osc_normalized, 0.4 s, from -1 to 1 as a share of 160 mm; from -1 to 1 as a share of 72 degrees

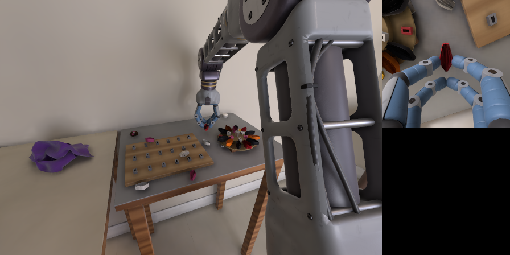R 872 -99 49, 1 0 -100, 41 91 0, 14, tips 18 -15 146, 18 15 146, -18 7 144, -18 -6 144. Base. Head -19 28. Camera 328 160 344, 83 -29 -47, -33 -94 0

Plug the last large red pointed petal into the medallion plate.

[-0.174, -0.021, 0.075, -0.004, 0.005, 0.552, 1.00, 0.000, 0.063, -0.040, 0.000, -0.088, -0.066, 0.000, -0.079, -0.061, 0.000, 0.079, -0.061, 0.000, 0.000, 0.000, 0.000, 0.000]
